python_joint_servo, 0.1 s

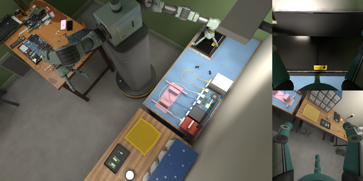R joints 139 29 72 134 27 133 49, 200 -518 451, 78 4 -63, 11 -99 7, 142, tips 0 -82 147, 71 41 147, -71 41 147. L joints 32 49 -13 37 77 -92 -52, 411 641 6, 1 0 -100, -67 74 -1, 142, tips 0 109 127, 98 -55 126, -96 -57 127. Torso joints 485. Base. Camera 800 -374 1379, -31 12 -94, 63 77 -11
right.servo_j([2.434, 0.500, 1.261, 2.336, 0.473, 2.313, 0.861])
right.gripper.move(0.142)
right.move_thumb(0.000, -0.082, 0.147)
right.move_index(0.071, 0.041, 0.147)
right.move_middle(-0.071, 0.041, 0.147)
left.servo_j([0.559, 0.853, -0.223, 0.648, 1.351, -1.608, -0.908])
left.gripper.move(0.142)
left.move_thumb(0.000, 0.109, 0.127)
left.move_index(0.098, -0.055, 0.126)
left.move_middle(-0.096, -0.057, 0.127)
torso.move(0.485)
base.move(0.000, 0.000, 0.000)

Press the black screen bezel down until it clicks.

right.servo_j([2.430, 0.486, 1.260, 2.345, 0.472, 2.314, 0.863])
left.servo_j([0.622, 0.810, -0.259, 0.509, 1.298, -1.561, -0.983])
left.move_index(0.092, -0.054, 0.132)
left.move_middle(-0.093, -0.050, 0.131)
